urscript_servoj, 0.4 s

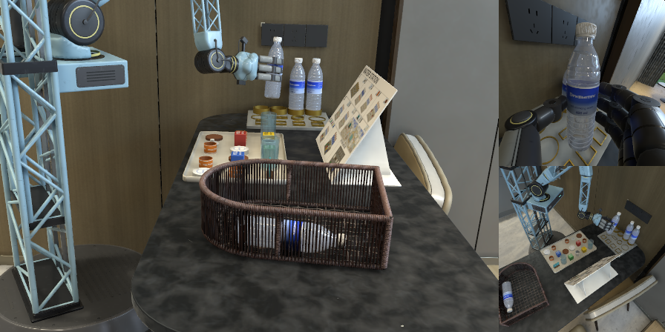R joints -11 46 -16 134 -9 -80 94, 760 2 208, 97 12 -19, 15 -98 13, 48, tips 0 -36 175, 30 35 178, 0 35 178, -30 35 178. Torso joints 509. Base. Camera -353 -1631 523, 50 80 -33, 85 -53 2
servoj([-0.1898, 0.8104, -0.2805, 2.3465, -0.1642, -1.4014, 1.6389])
rq_move(174)
set_thumb([0.000, -0.036, 0.175])
set_index([0.030, 0.035, 0.178])
set_middle([0.000, 0.035, 0.178])
set_ring([-0.030, 0.035, 0.178])
set_torso([0.509])
set_base([0.000, 0.000, 0.0000])

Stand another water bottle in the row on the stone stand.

servoj([-0.1540, 1.0365, -0.2028, 2.0796, -0.2934, -1.5853, 1.7383])
rq_move(199)
set_thumb([0.000, -0.012, 0.168])
set_index([0.030, 0.021, 0.175])
set_middle([0.000, 0.022, 0.175])
set_ring([-0.030, 0.022, 0.175])
